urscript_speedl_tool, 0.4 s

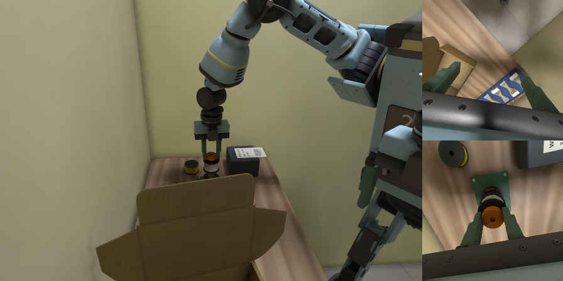R 3 465 802, 0 100 0, 99 0 13, 35. L 271 266 281, 1 100 -1, 59 -1 -81, 110. Camera 602, 0 45 89, 100 -1 0

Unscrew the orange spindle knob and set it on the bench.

speedl(in_tool([-0.002, 0.001, -0.007, 0.00, 0.00, 0.88]), a=5) # right
rq_move(140) # right
speedl(in_tool([0.000, 0.000, 0.000, 0.00, 0.00, 0.00]), a=5) # left
rq_move(0) # left
